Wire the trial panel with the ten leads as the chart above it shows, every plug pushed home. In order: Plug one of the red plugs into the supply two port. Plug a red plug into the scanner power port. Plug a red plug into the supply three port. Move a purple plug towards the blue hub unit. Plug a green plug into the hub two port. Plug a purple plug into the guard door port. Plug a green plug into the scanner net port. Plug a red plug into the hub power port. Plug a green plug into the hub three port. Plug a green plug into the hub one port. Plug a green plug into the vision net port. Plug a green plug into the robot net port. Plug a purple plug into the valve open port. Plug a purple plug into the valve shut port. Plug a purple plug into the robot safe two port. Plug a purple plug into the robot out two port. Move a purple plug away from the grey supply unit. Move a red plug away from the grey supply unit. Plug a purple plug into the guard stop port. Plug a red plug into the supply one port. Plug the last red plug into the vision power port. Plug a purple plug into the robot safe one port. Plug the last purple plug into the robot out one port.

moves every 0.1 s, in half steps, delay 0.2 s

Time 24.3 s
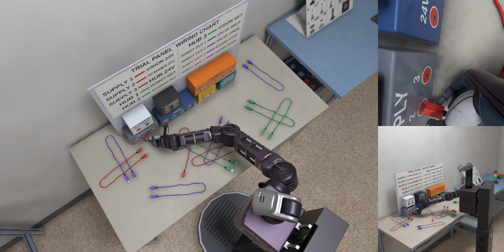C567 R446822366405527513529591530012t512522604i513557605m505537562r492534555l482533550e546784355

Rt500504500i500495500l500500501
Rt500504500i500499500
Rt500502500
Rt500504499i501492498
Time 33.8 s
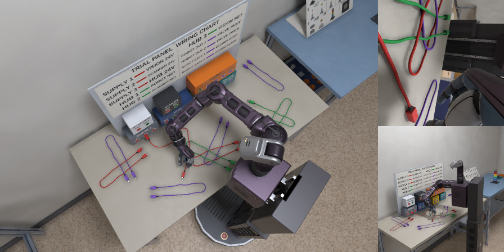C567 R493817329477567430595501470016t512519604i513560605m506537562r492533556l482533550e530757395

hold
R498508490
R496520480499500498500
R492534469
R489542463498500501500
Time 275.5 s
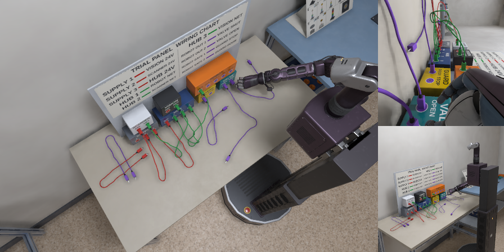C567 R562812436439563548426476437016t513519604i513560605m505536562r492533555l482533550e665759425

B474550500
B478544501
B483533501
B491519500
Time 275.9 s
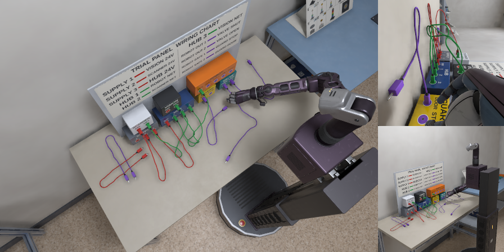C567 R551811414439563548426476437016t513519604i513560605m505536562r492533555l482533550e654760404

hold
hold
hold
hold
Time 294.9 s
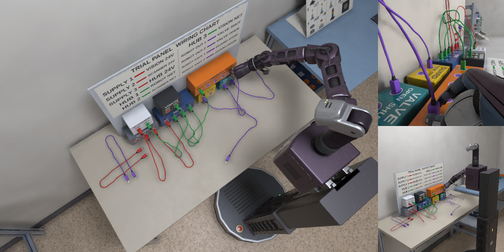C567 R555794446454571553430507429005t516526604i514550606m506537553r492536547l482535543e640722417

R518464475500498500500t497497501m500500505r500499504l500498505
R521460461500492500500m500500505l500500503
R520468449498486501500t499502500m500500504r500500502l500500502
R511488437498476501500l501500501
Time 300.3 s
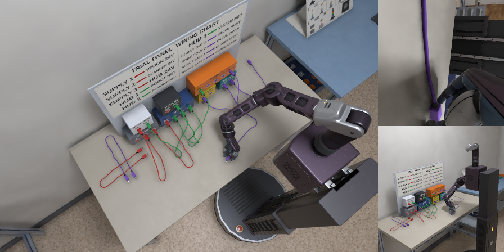C567 R549829342461567437585500447015t513520604i513559605m506537562r492533556l482533550e594756393

Rt500504500i500496500
Ri500496500
Rt500504500i500496500
Rt500504500i500496500
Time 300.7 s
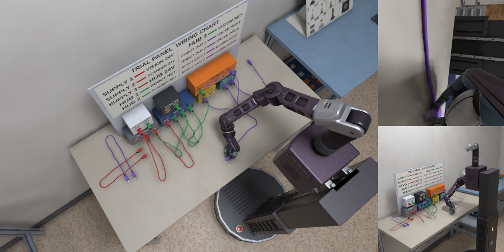C567 R549829342461567437585500447007t513526604i513554605m506537562r492533556l482533550e594756393

Rt500504500i501496500
Rt500502499i500498499
Rt500506498i501494498m500500499r500501499
R499502498t501511496i502490496m500500497r500500497l500500498
Ri502489496
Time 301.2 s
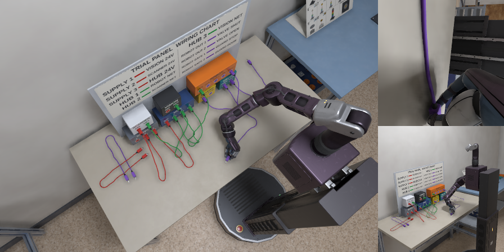C567 R549829342461567437585500447004t513528605i513552606m506537562r492533556l482533550e594756393

Rt501511496m500500497l500500498
Rm500500497r500500498l501500498
Rr500500498
Rm500500497r500500498l500500498
hold
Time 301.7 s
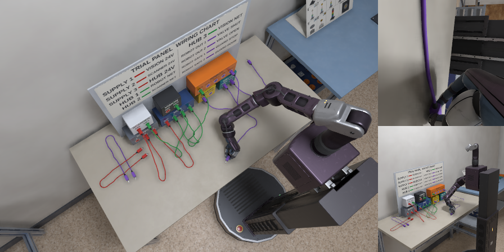C567 R549829342461567437585500447002t513529604i513550605m506537557r492533551l483533546e594756393

R501498497m500500498r500500498l500500498
R501494497m500500498r500500498
R499486498
R500468500
R499452503498504501500t502510497m500501499r500501499l500501499
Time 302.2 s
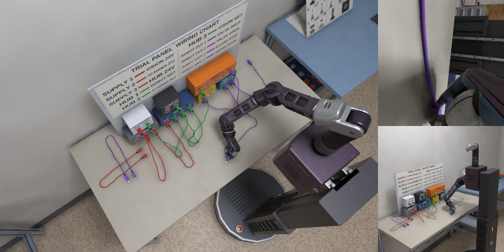C567 R549829342461567437585500447002t513529604i513551605m506537554r492533549l482533544e594756393

R499442509497512499500
R501440519497520499500
R502442527497528497500
R503446533494536496500t501511497r499501499l500501500
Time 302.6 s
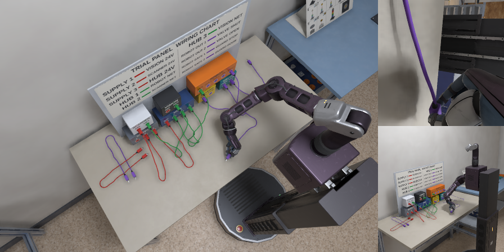C567 R549821343459567438583500445003t513529604i513550605m506538553r492534548l482534543e596751398

R502450536494540496500
R500452537494540496500
R500452537494540496500
R500452537494540496500
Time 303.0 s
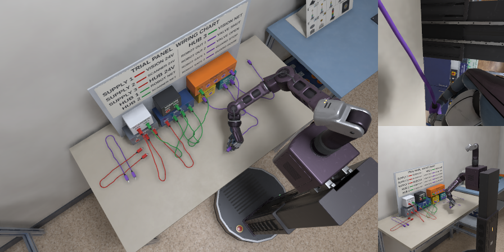C567 R549809351446566448566496425003t513529604i513550605m506538553r491535547l482535543e609743408

R501454539495542498500
R501460539493540499500
R499472546493540499500
R499484550493540499500
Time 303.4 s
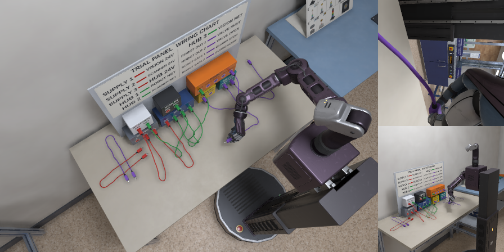C567 R548801358436566460547492412003t513529604i513550605m506538553r491535547l482535543e618739412

R498494553495540498500
R499498555495540498500
R499498555493538499500
R499498556494540500500
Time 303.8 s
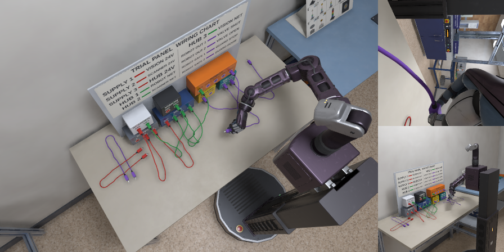C567 R548797369429566476521487403003t513529604i513550605m506538553r491535547l482535543e629738414

R499498556494540500500
R499494556494540500500
R499494555494540500500
R499492555494540502500
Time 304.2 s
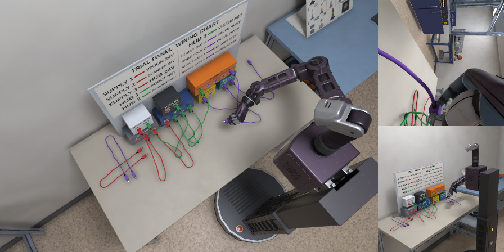C567 R547797382425566495491482402003t513529604i513550605m506538553r491535547l482535543e639739413

R499492555494538502500
R499490555494540502500
R497486555494540502500
R496482554496540502500
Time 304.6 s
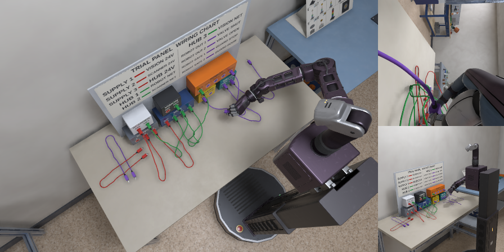C567 R547795392425565510469478407003t513529604i513550605m506538553r491535547l482535543e644740412

R496478554497540503500
R495476552495540504500
R497476551495540504500
R494476550495540504500
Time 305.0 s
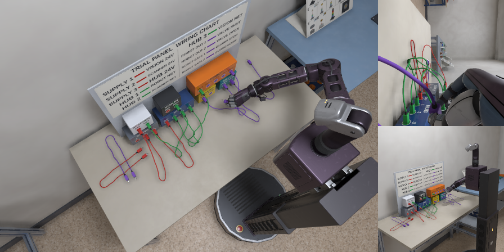C567 R547792404429565528446475420003t513529604i513550605m506538553r491535547l482535543e649740411

R492484549497536503500
R490496545497530503500
R487516538499520503500
R484530530
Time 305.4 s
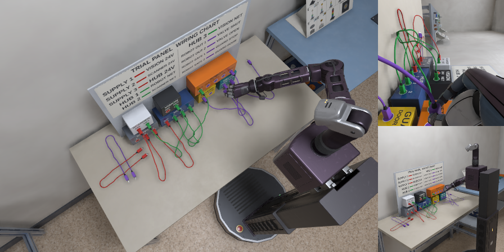C567 R546788415437564543428470438003t513529604i513550605m506538553r491535547l482535543e651740410

R487532521
R489526511
R494514502500502500500
R497504499
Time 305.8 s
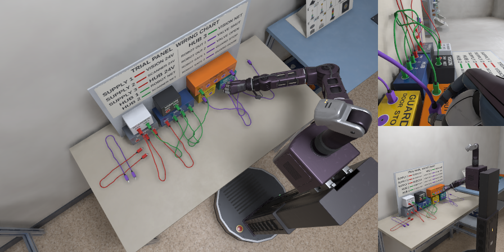C567 R543793422440564548423469444003t513529604i513550605m506538553r491535547l482535543e648747408

hold
hold
hold
hold
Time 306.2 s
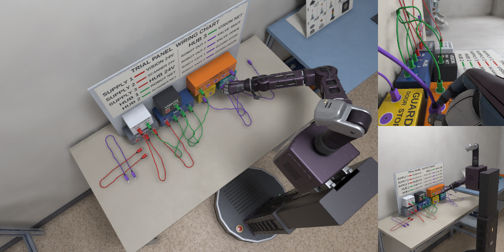C567 R543795423440564548422469445003t513529604i513550605m506538553r491535547l482535543e648747408

R491496506497500499500
R485494515497502497500
R479494524497502497500
R478496524497502497500
R480498521499500498500
R487498516501500497500
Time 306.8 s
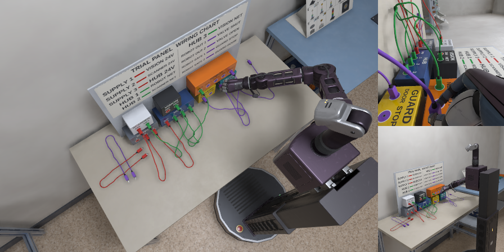C567 R541794425441566548422469446003t513529604i513550605m506538553r491535547l482535543e645746410

R491498510503498497500
R493498505
R495498504502498499500
hold
